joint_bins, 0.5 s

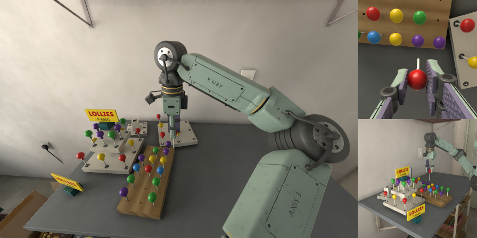R joints 30 112 -57 108 -56 112 -19, 548 189 195, -1 0 -100, 94 34 -1, 23. Torso joints 581. Base. Camera 238 35 472, 77 33 -54, 39 -92 0

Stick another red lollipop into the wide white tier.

133 128 91 80 99 118 59 39 128 128 128 128
